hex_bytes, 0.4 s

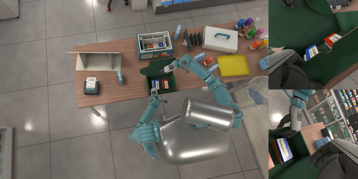R 261 1320 571, -12 95 28, -92 0 -38, 48, tips 15 15 124, 21 78 126, 4 78 125. L 191 1480 422, 16 98 11, 18 8 -98, 0, tips 15 -37 124, 22 -50 125, 4 -50 124. Base. Camera 2278, 0 96 30, 100 0 0

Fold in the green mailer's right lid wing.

96E7F97968D97F7A92813800800800800800800800800800800800800800800800FFA800800800800800800800800800800800800
